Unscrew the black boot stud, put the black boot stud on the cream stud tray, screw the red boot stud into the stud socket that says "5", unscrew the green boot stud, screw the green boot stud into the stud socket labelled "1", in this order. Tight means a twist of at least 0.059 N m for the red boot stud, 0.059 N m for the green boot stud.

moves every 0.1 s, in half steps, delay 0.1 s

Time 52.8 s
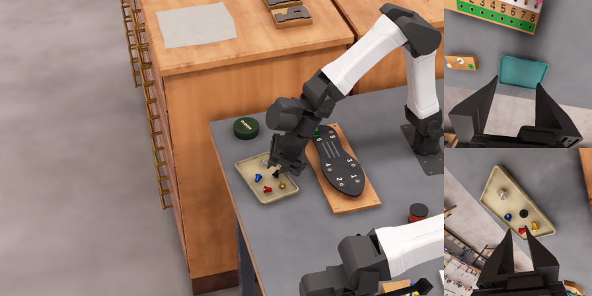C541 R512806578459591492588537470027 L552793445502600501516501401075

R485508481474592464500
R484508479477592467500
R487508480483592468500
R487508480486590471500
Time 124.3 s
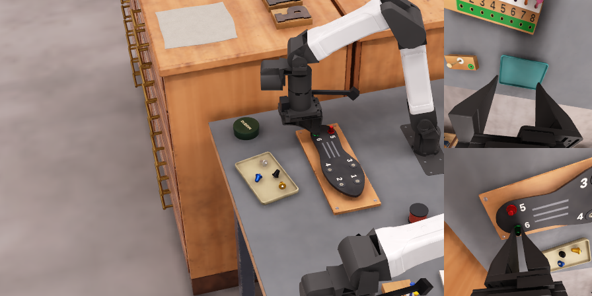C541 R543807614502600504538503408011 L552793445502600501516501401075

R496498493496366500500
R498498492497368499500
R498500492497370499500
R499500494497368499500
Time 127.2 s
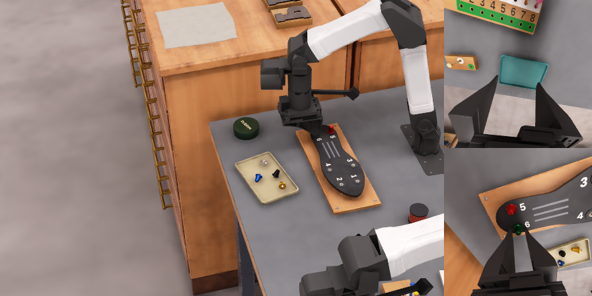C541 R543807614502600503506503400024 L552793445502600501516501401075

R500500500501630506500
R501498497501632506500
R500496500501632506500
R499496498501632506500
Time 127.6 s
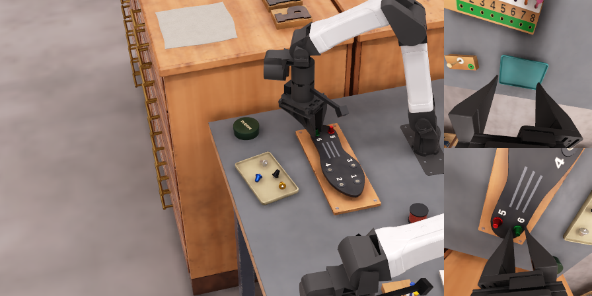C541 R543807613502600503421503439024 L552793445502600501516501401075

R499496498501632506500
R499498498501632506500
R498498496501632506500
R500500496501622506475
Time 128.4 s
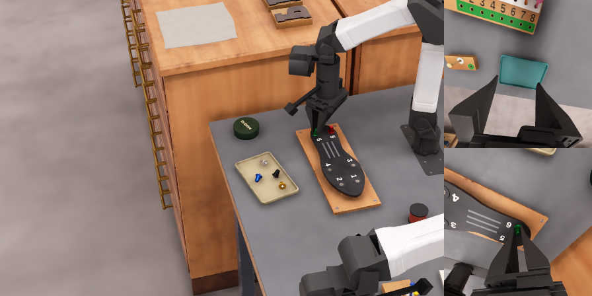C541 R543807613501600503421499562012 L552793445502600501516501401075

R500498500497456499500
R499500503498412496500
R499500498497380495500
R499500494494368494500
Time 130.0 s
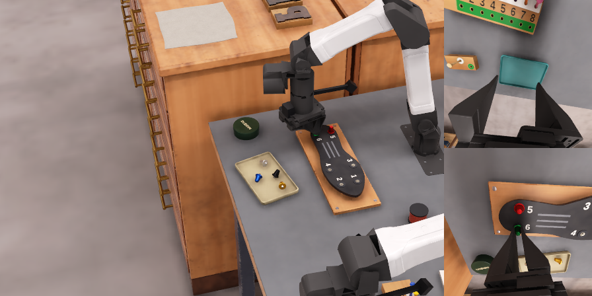C541 R543807613501600503566501425012 L552793445502600501516501401075

R499498494497368499500
R499498494500368500500
R502498499499370498500
R501498502499378498500
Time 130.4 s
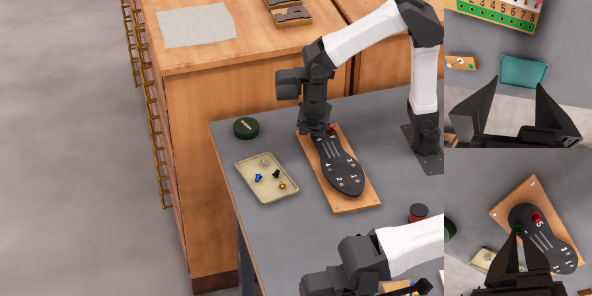C541 R542807613500600503600500501011 L552793445502600501516501401075

R503498501497418499500
R503498501498464501500
hold
R503498501
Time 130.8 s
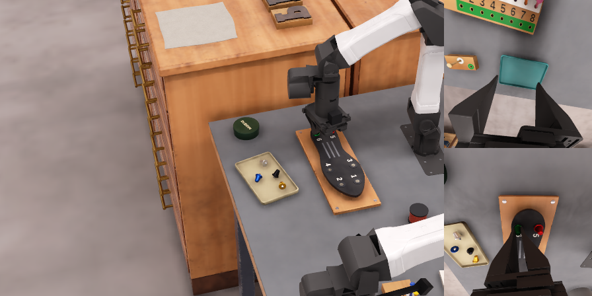C541 R542807614500600503589498546011 L552793445502600501516501401075

R503498501498500501513
hold
hold
hold
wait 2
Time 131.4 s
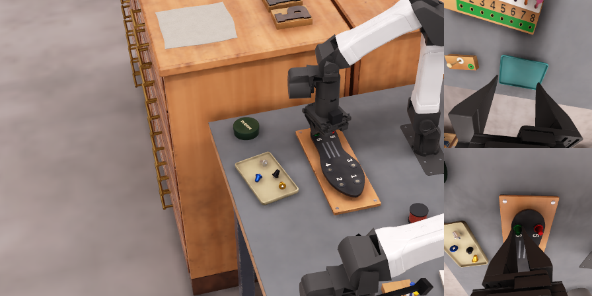C541 R542807614500600503589498546024 L552793445502600501516501401075

R503498501500506500500
R502498499500544500500
R501498497503590501500
R497498499503620501500
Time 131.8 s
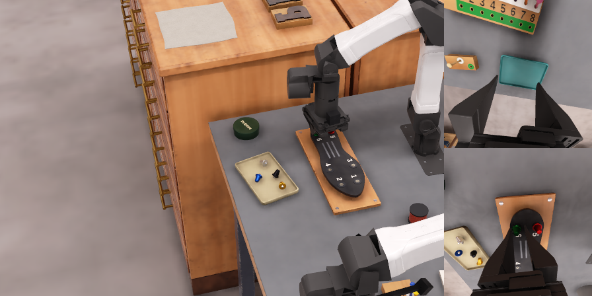C541 R543807614501600503598498520024 L552793445502600501516501401075

R496498502501628502500
R499500503502632504500
R499502503502632504500
R500502500503634501500
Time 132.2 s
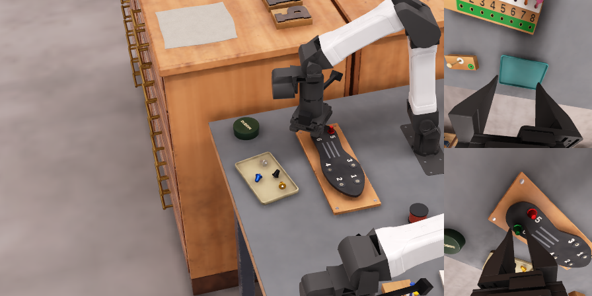C541 R543806614501600503580501440024 L552793445502600501516501401075

R498502501503632501500
R497502499502632504500
R498502501502630504500
R500500500503632505500
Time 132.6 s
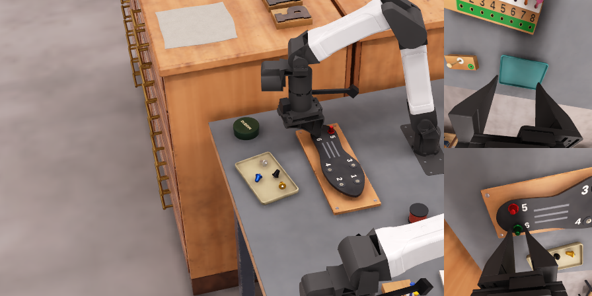C541 R543807614502600503516503401024 L552793445502600501516501401075

R498500501501632506500
R497500499501632506500
R500500500501632506500
R502498499501632506500
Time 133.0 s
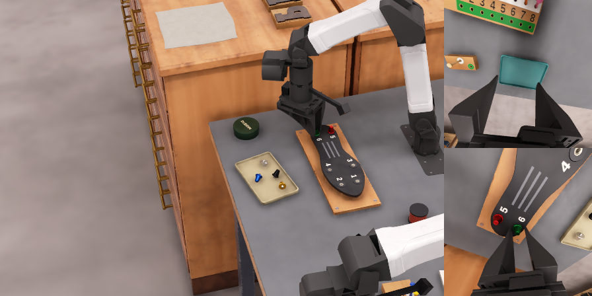C541 R543807614502600503436504424024 L552793445502600501516501401075

R500496500502632508500
R500496500502630508500
R501498497501630506500
R500500496501630506500
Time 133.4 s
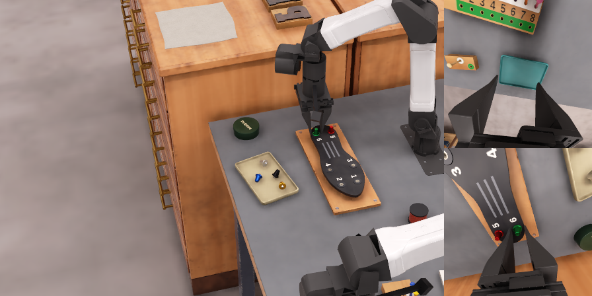C541 R543807613501600503401501511024 L552793445502600501516501401075

R498500492501620506475
R498498496500582504500
R500498496499536503500
hold
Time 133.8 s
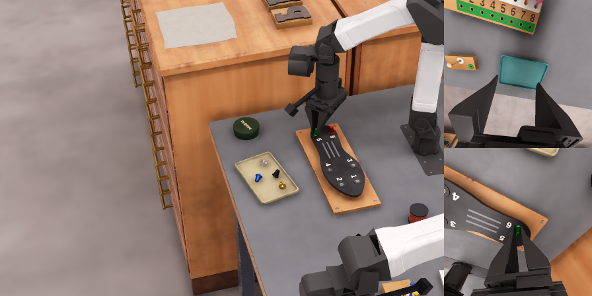C541 R543807613502600503421499561012 L552793445502600501516501401075

R501498497501494502500
R498498501500454500500
R498498505498410496500
R500498500496380493500
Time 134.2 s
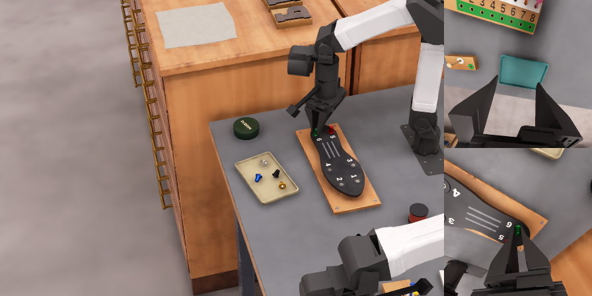C541 R543807613501600504412499548012 L552793445502600501516501401075

R500498496496368493500
R501498497495366496500
R499498498495368496500
R497498499497368495500
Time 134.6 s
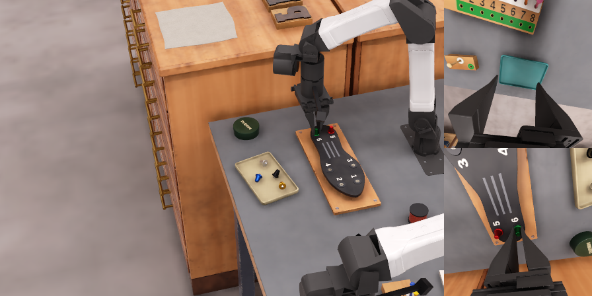C541 R544807613502600503410503456012 L552793445502600501516501401075

R496498500497368495500
R496498500497368495500
R496496500497368495500
R497494499496368497500
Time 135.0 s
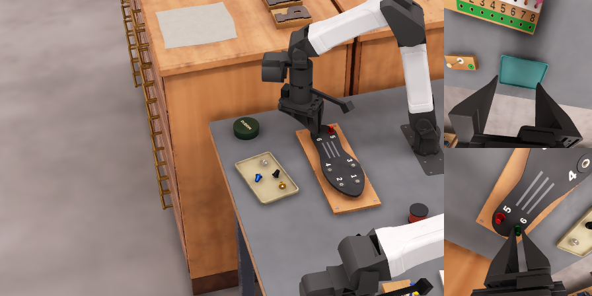C541 R544807613502600503476504403012 L552793445502600501516501401075

R496492497497370499500
R496492497497370499500
R496492497498366501500
R496492497498368501500
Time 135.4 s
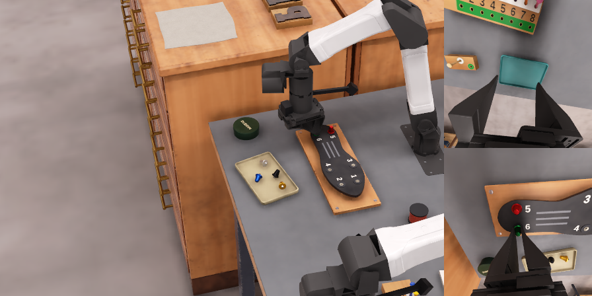C541 R543807614502600503549502413012 L552793445502600501516501401075

R498492496500368500500
R497494495499370498500
R498494496499370498500
R498494501499368498500
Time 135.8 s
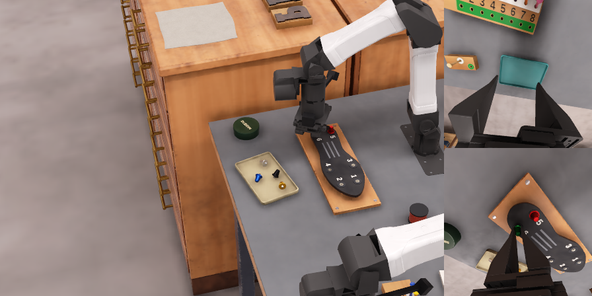C541 R542807613501600504600500490012 L552793445502600501516501401075

R500494504499378498500
R501494502500418500500
R501494502500464500500
hold
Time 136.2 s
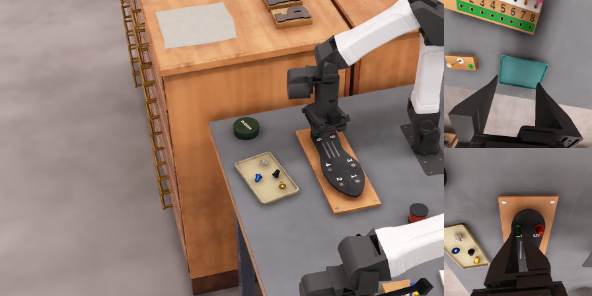C541 R542807614501600503589498546012 L552793445502600501516501401075

hold
R501494502499498503513
hold
hold
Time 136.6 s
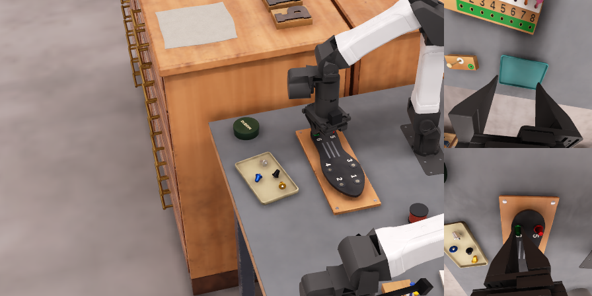C541 R542807614500600503589498546022 L552793445502600501516501401075

hold
R501496502500508500500
R502498499500546500500
R502498495500590500500
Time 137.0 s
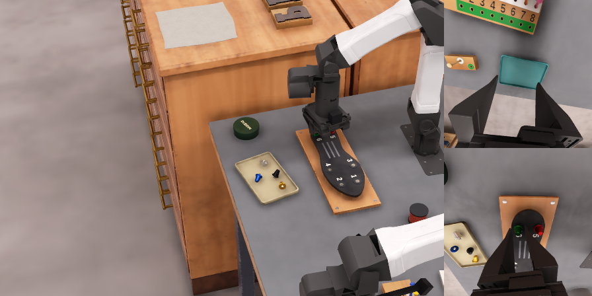C541 R543806614501600503593498538025 L552793445502600501516501401075

R498498496501620502500
R497498499501628502500
R500500500501632502500
R500500500501632502500
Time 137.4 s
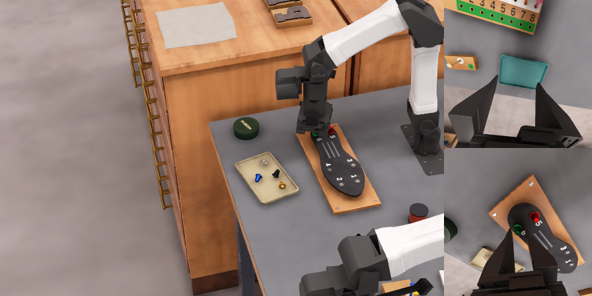C541 R543806614501600503591500458025 L552793445502600501516501401075

R501502502501632502500
R498502501502632504500
R499502498502632504500
R499500498501632502500
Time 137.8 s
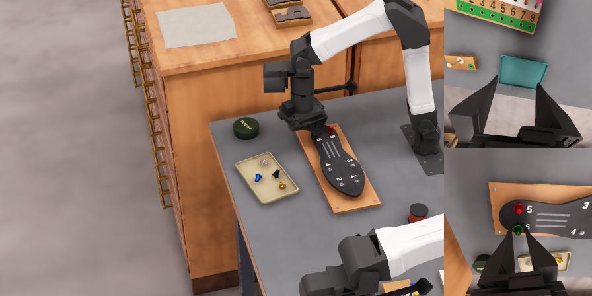C541 R543806614501600503537502407025 L552793445502600501516501401075

R499500498500632504500
R499498498501632506500
R499500498501630506500
R501498497501632506500
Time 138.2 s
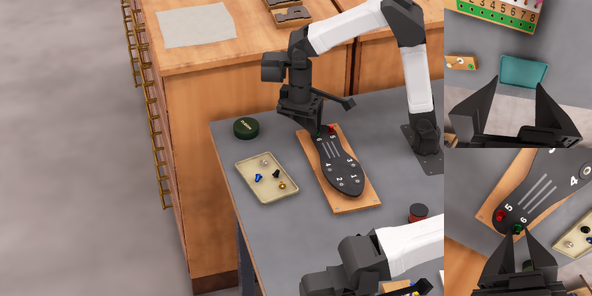C541 R543806614501600503453504412025 L552793445502600501516501401075

R501496497501632506500
R499496498501632506500
R500498500501630506500
R500498500501632506500
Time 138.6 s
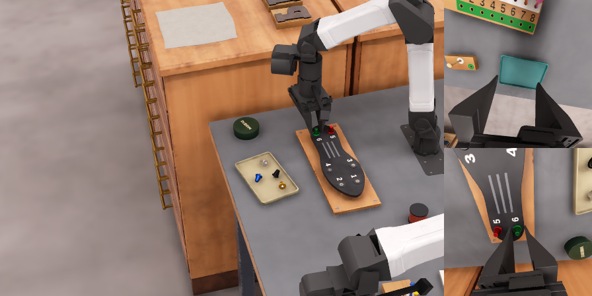C541 R543807613502600503403502478025 L552793445502600501516501401075

R500498496501630506500
R499500494501620506475
R500500496500580504500
R500500496500536504500
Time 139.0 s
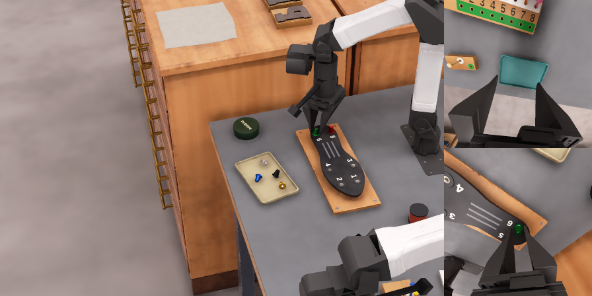C541 R543807613501600503419499559011 L552793445502600501516501401075

hold
R500500496498494501500
R498500501497456499500
R498502505498410496500
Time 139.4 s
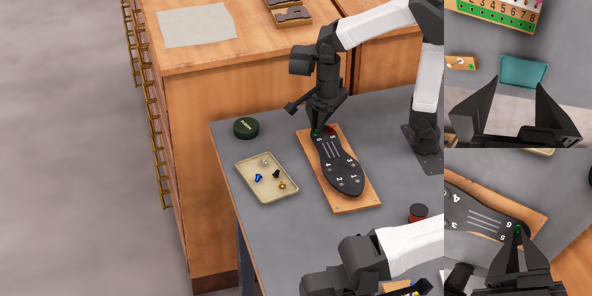C541 R543807613501600504417499555011 L552793445502600501516501401075

R500502500496378493500
R502502495496368493500
R503502496494368494500
R502502499494368494500
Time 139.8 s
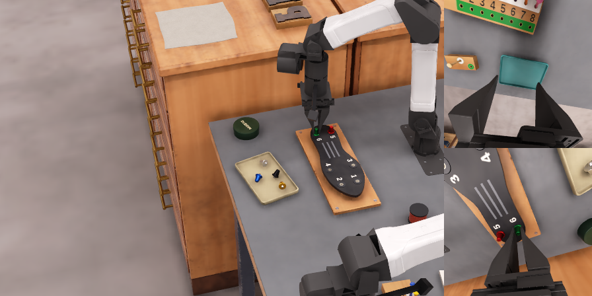C541 R544807613501600503403502476011 L552793445502600501516501401075

R501502497496368493500
R499502498497368495500
R497502499497368495500
R496502497497368495500
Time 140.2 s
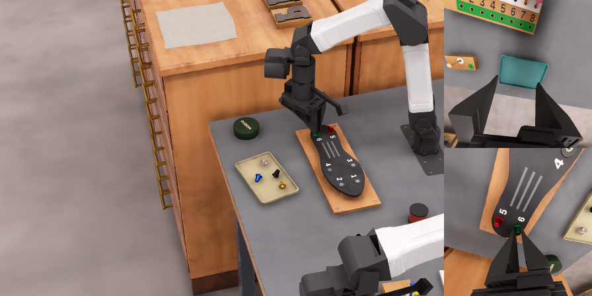C541 R544806613501600503456503410011 L552793445502600501516501401075

R498500496497368495500
R500498496498368496500
R497498495499368498500
R497500495499368498500
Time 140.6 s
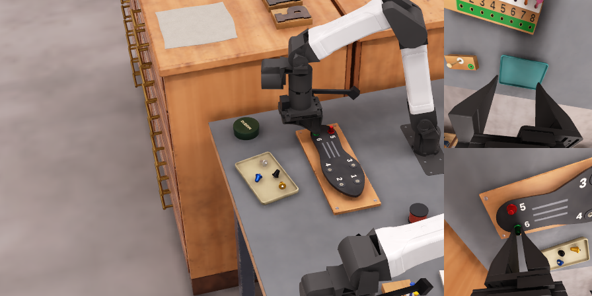C541 R543806613501600504539503408011 L552793445502600501516501401075

R497500495497368499500
R496500493498368496500
R498500492499366498500
R499500494499366498500
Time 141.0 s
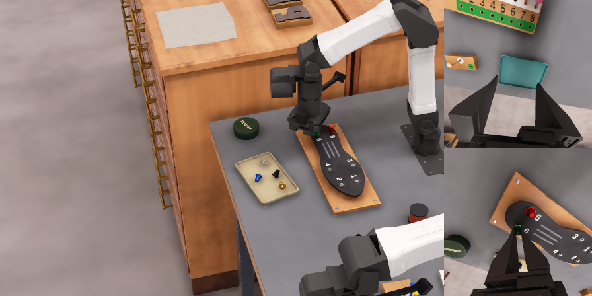C541 R543806613501600504591501459011 L552793445502600501516501401075

R499500498498368496500
R501502502498378496500
R502502499499418498500
hold
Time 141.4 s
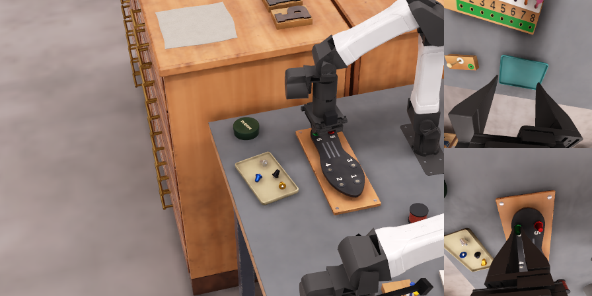C541 R542806614500600504590498543011 L552793445502600501516501401075

R502502499498490501500
hold
hold
R503500501498500501514
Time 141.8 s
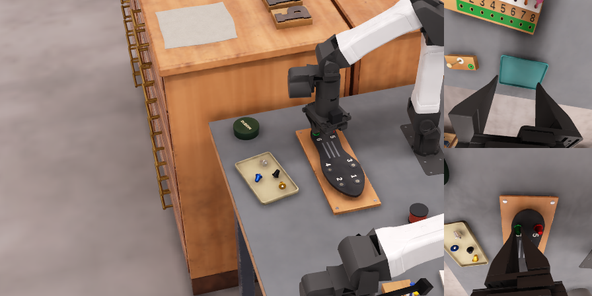C541 R542806614500600503589498546011 L552793445502600501516501401075

hold
hold
R502502499500498500500
R502500499500506500500
R500502496500544500500
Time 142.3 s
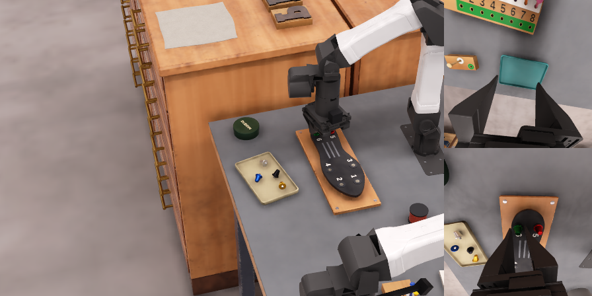C541 R542806614500600503589498546025 L552793445502600501516501401075

R499502494500588500500
R497500495500618500500
R498498501501630502500
R498498501502632504500
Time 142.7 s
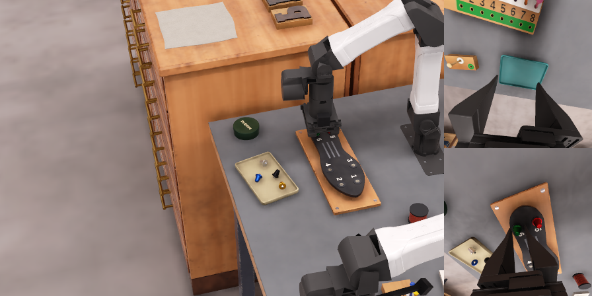C541 R543806614502600503600498500025 L552793445502600501516501401075

R498500501502632504500
R498502501501630502500
R500502500501632502500
R500502500501632502500
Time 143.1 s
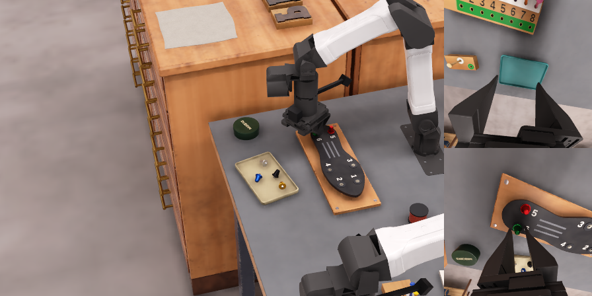C541 R543806614502600503565501424025 L552793445502600501516501401075

R499502498501632502500
R497502499500632504500
R497500499501632506500
R499500498501632506500
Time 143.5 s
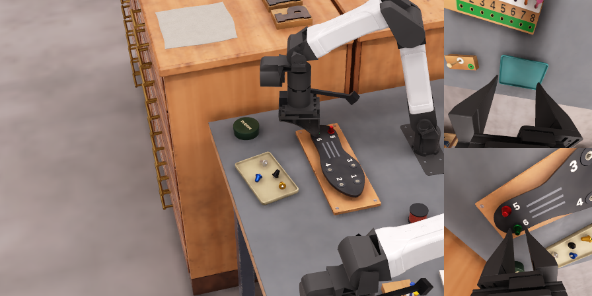C541 R543807614502600503473503404025 L552793445502600501516501401075

R502500499501630506500
R502498499501630506500
R499496498501630506500
R499498498501630506500
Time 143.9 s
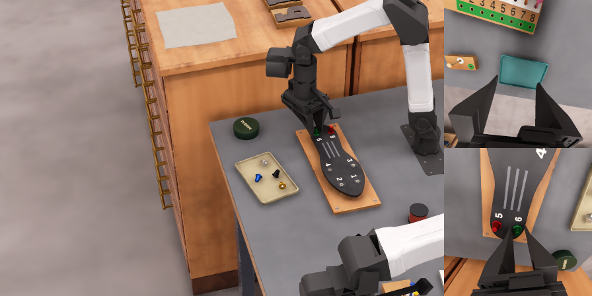C541 R543807614502600503414503449025 L552793445502600501516501401075

R499498498501632506500
R498498496501630506500
R497498495501622506475
R498498496500582504500
